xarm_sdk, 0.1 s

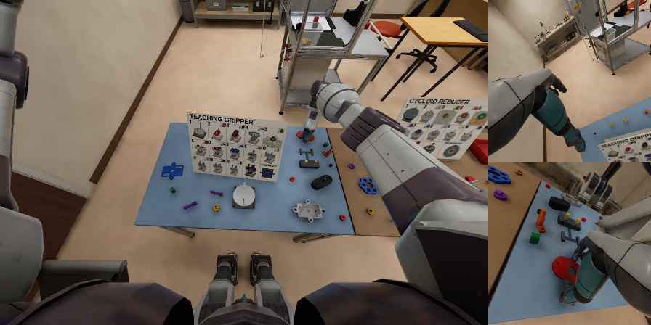R 701 -358 2, -2 0 -100, -91 42 2, 29, tips 24 24 135, 25 93 136, 8 54 86. L 663 182 651, 0 0 -100, -100 0 0, 85, tips 21 14 152, 22 -129 153, 8 -54 93. Base. Head 0 60. Camera 98 0 748, 50 0 -87, 0 -100 0
right.set_servo_cartesian([701.3, -357.8, 1.6, 179.1, -0.4, -115.0])
right.set_gripper_position(208)
right.move_thumb(24.2, 23.9, 135.3)
right.move_index(24.7, 92.5, 136.4)
right.move_middle(8.5, 54.4, 86.0)
left.set_servo_cartesian([662.8, 182.2, 650.9, 179.8, -0.1, -90.0])
left.set_gripper_position(609)
left.move_thumb(21.4, 13.9, 151.8)
left.move_index(21.6, -129.3, 152.6)
left.move_middle(8.5, -54.3, 93.1)
base.move(0.0, 0.0, 0.0)
head.move(0.0, 60.2)

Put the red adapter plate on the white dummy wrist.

right.set_servo_cartesian([701.3, -358.7, 6.6, 178.9, -0.3, -114.9])
right.set_gripper_position(178)
right.move_thumb(24.1, 26.7, 135.2)
right.move_index(25.1, 89.0, 135.7)
right.move_middle(8.5, 55.1, 84.0)
left.set_servo_cartesian([663.1, 181.8, 651.2, 179.8, -0.1, -90.0])
left.set_gripper_position(611)
left.move_thumb(21.4, 13.5, 151.9)
left.move_index(21.5, -129.4, 152.5)
left.move_middle(8.8, -54.2, 92.7)
base.move(0.0, -0.1, 0.0)
